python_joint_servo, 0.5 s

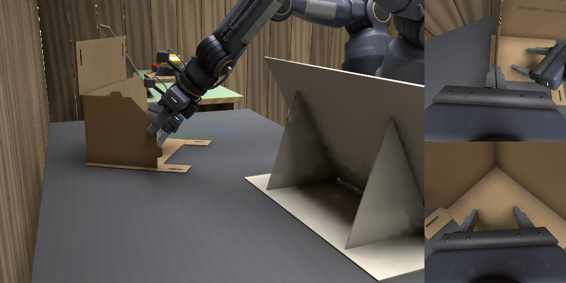R joints -25 92 -21 45 45 14 128, 714 118 18, 53 40 -75, 60 -80 0, 79. L joints 12 54 3 87 35 -3 112, 666 230 98, 64 -15 -75, -23 -97 -1, 2. Torso joints 569. Base. Camera 521 1200 351, 1 -96 -28, -100 -1 0
right.servo_j([-0.435, 1.604, -0.358, 0.781, 0.783, 0.253, 2.230])
right.gripper.move(0.079)
left.servo_j([0.217, 0.951, 0.059, 1.524, 0.615, -0.060, 1.948])
left.gripper.move(0.002)
torso.move(0.569)
base.move(0.000, 0.000, 0.000)

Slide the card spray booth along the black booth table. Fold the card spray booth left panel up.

right.servo_j([-0.444, 1.549, -0.326, 0.862, 0.782, 0.235, 2.197])
right.gripper.move(0.039)
left.servo_j([0.198, 0.966, 0.027, 1.510, 0.624, -0.023, 1.949])
left.gripper.move(0.000)
torso.move(0.568)
